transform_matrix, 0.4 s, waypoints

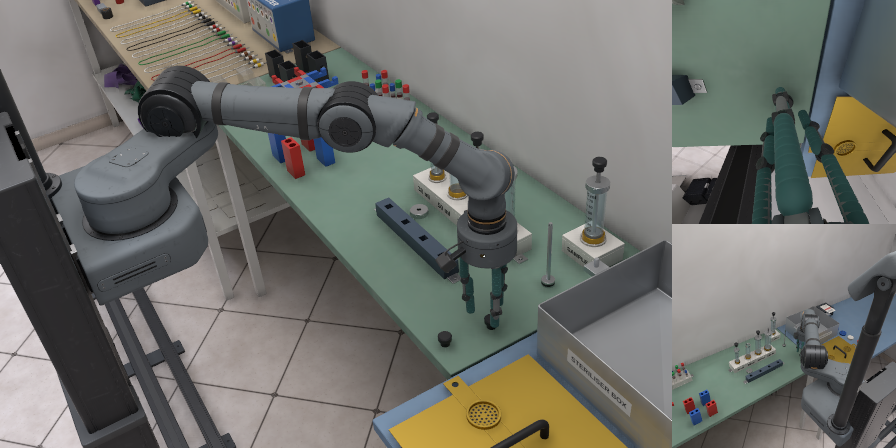R 575 -244 48, 0 0 -100, 70 -72 0, 48. Base. Camera -50 -1085 1069, 31 73 -60, 87 -48 -13
matrix: 0.717 0.697 -0.003 0.575 0.697 -0.717 0.004 -0.244 0.001 -0.005 -1.000 0.048; gripper: 0.048
base: 0.000 0.000 0.000

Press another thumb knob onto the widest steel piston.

matrix: 0.717 0.697 -0.004 0.578 0.697 -0.717 0.003 -0.248 0.000 -0.005 -1.000 0.024
